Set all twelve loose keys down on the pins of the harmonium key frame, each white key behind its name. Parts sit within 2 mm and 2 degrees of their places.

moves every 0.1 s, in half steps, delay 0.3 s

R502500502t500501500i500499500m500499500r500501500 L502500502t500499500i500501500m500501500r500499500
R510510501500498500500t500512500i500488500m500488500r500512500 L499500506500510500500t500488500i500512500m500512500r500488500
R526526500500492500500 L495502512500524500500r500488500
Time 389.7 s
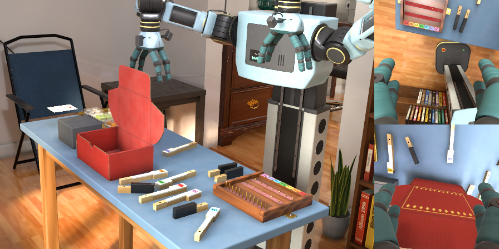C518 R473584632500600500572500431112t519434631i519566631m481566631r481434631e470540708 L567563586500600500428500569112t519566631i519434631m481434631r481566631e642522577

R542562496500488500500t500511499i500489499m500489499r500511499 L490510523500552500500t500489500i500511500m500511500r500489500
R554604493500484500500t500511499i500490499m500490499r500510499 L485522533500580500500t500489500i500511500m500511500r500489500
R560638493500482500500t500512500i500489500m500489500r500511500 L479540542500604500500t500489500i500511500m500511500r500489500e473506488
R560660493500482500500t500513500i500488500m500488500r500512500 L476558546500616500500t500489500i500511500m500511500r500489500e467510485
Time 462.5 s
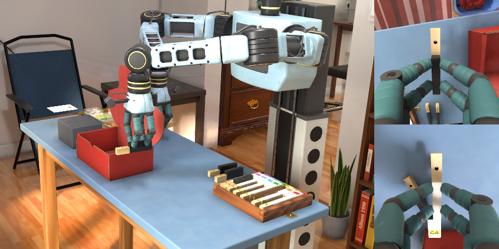C518 R482632653500600500565500424008t519489631i519512631m481512631r481489631e473557727 L474614558500600500455500589007t519510631i519487631m481488631r481511631e551550561

B495511504
B499510504
B500521508
B499537514
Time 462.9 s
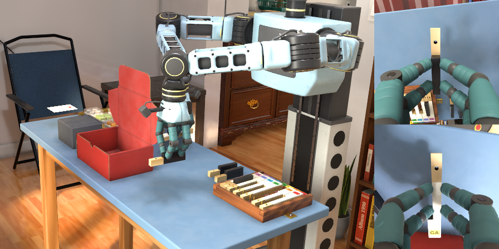C518 R497632638499600500568501427008t519489631i519512631m481512631r481489631e485558712 L494614543499600500451500587007t519510631i519487631m481488631r481511631e569550550

B497550519
B497557522
B497557522
B498552520
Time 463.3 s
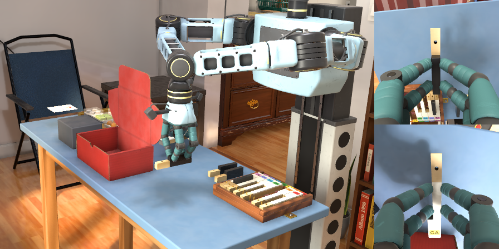C518 R500633631501600499570499429008t519489631i519512631m481512631r481489631e489558702 L499614537501600499449501586007t519510631i519487631m481488631r481511631e577550543

B498543516
B499530511
B499514506
hold
